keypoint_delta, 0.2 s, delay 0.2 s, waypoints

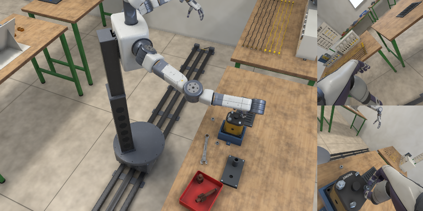R 438 1190 1047, 0 100 8, 3 -8 100, 8, tips 16 30 124, 16 60 124, 7 45 63, -10 42 56, -22 42 51. L 255 1155 2055, 0 100 0, -92 0 39, 96, tips 15 10 123, 21 -103 125, 4 -104 126, -13 -104 122, -29 -103 103. Base. Camera 1372, -2 73 69, 100 3 0

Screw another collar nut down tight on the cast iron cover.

R499500499498499502498501494t499500500i501498499m500500500r500501500l501499501 L501499499497499500497502500t500501500i501500501m500500500r500500500l500500500 B500500500
